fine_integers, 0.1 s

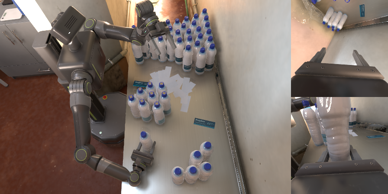R 435 -486 63, 33 94 -11, 94 -34 0, 59. L 569 -196 471, 40 -77 -50, 71 61 -35, 90. Camera 572 -850 1151, -12 51 -85, 99 0 -14
43452,-48647,6327,-15501,-10950,-13922,5902,56904,-19566,47086,7301,21057,-8778,8973

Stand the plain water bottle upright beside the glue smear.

43443,-48569,5817,-15612,-10981,-13836,4839,57242,-19682,47039,7300,21058,-8780,8973
